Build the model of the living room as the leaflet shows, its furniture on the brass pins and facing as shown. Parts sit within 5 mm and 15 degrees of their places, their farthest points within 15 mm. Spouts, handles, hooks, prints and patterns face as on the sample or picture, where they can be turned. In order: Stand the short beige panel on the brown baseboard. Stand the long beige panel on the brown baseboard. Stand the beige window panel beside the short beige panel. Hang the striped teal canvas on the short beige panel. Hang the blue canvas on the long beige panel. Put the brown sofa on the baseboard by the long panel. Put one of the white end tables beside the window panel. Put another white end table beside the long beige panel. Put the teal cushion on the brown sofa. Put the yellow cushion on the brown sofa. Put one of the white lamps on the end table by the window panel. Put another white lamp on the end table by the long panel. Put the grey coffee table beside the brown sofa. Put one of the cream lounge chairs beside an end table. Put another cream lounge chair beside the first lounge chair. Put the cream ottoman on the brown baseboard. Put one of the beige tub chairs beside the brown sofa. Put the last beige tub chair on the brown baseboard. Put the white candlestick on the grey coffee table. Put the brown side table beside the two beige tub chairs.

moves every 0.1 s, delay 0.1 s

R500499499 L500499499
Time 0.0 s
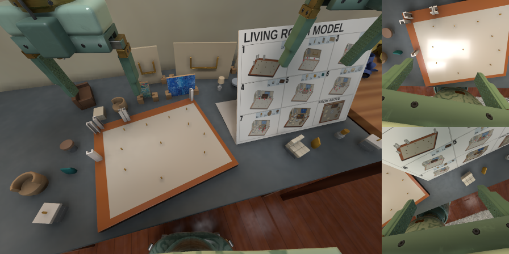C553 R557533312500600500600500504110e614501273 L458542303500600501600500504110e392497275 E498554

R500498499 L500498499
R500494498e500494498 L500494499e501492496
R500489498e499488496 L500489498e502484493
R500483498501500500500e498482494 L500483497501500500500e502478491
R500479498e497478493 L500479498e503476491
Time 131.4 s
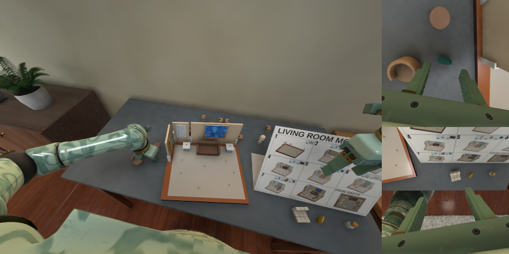C549 R595584287500600500600500500068e636534228 L452650332506599516593500462052e388579286 E512549

L500514506500499500500
L501518504
L501517502
L500510500
hold
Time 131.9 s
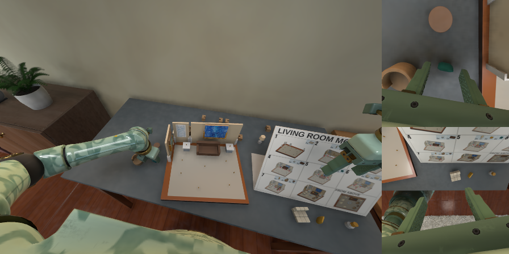C549 R595584287500600500600500500068e636534228 L452657334506599515593500463052e391583286 E512549

hold
L500500500500500500471
hold
hold
hold
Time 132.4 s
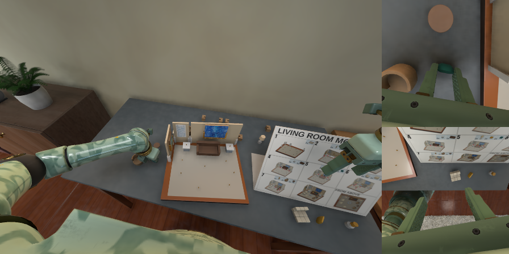C549 R595584287500600500600500500068e636534228 L452657334506599516593500463027e391583286 E512549

hold
L500499499500500500495
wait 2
L500500500
L500498500
L501489499
L502478497500499500500
L509468491500495500500
L517462484500492500500
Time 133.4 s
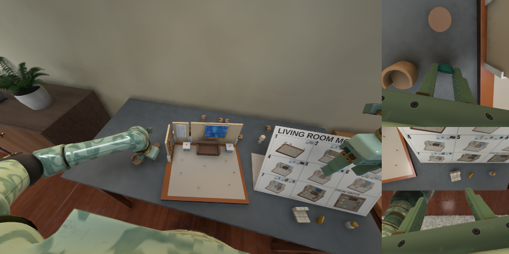C549 R595584287500600500600500500068e636534228 L453653334506599516593500464027e390581286 E512549

L528462479500490500500
L537466479500489500500
L546472485499489500500
L551479494499492500500
L555486502500494500500
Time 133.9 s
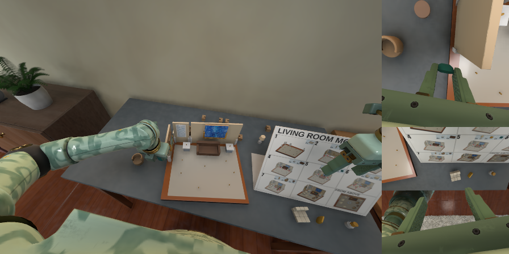C549 R595584287500600500600500500068e636534228 L471634325503599517598500482027e402582296 E512549

L556491508500495500500
L555496513500496500500
L554500518500497499500
L552503521500497499500
L551506524500497499500
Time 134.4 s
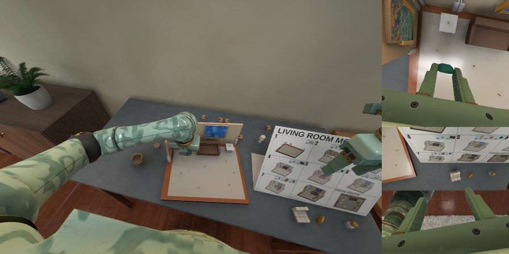C549 R595584287501600500600499500068e636534228 L499631331501599516599501490027e431584306 E512549

L550508526501497499500
L549511527501497499500
L543515525501497499500
L536519522501498499500
L523520515
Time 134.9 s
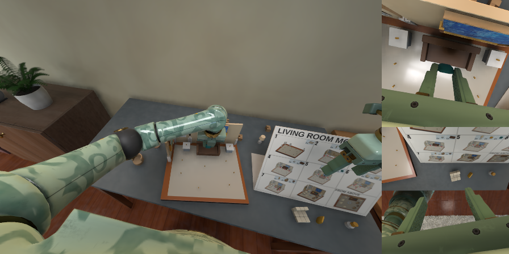C549 R595584287500600500600500500068e636534228 L524637344500599516600501496027e459581306 E512549

L512517508501499499500
L504511503
hold
hold
hold
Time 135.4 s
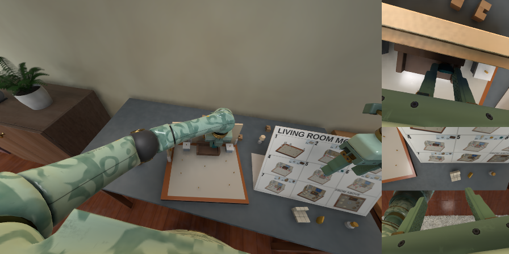C549 R595584287500600500600500500068e636534228 L529643347500599517600500497027e464581304 E512549

hold
hold
L500502501501501500500
L500504502501501501500
L500505502
L500505501
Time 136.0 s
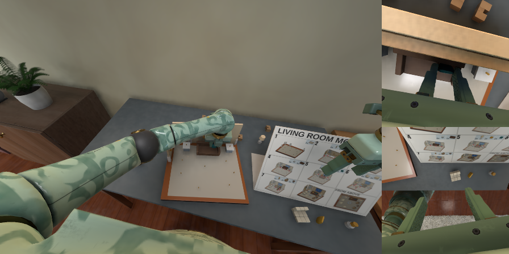C549 R595584287500600500600500500068e636534228 L529644347500598518600501496027e465581304 E512549

L500505500500501500500
L499503500
hold
hold
L500500500500500500510
hold
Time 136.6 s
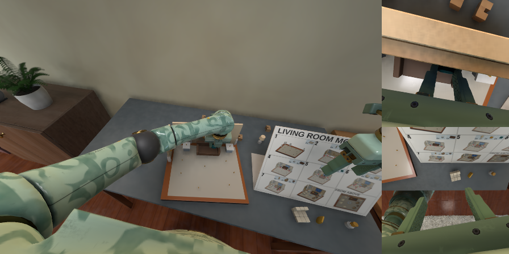C549 R595584287500600500600500500068e636534228 L529646348500598518600501495027e465581304 E512549

hold
hold
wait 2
R504498497501498500500 L500491500
R509497493501494500500 L499481500
R514496488502490500500 L494474498
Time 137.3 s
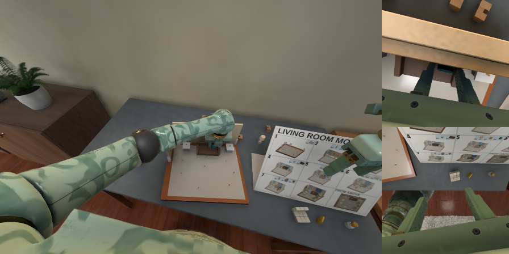C549 R596584286500600501600500503068e636535225 L529642348500598517600501495037e464580304 E512549

R518497485503486501494 L487471496500501500503
R521501484503484501500 L475468493499503500500
R521506484503484501491 L465465490498504500500
R520511484503484501500 L457466488497505501500
R519515484503483501496 L453468486497505501506
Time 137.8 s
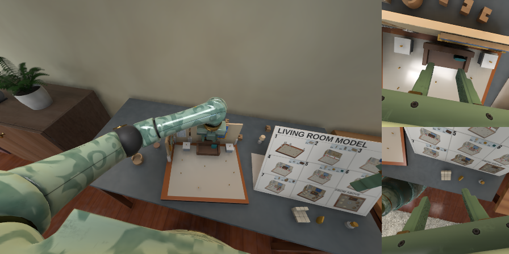C549 R606585279498600506596500527057e636537211 L518627344501599516600500491040e452580308 E512549

R520521485503483501500 L452470486497506501500
R520528486503483501500 L451471486496506501505
R520537489503483502500e493509477 L451473485496505501500e472490503
R519543491503485502500 L450474485496505501506e451480500
R518548493503487501500 L449475485497505501500e447473499
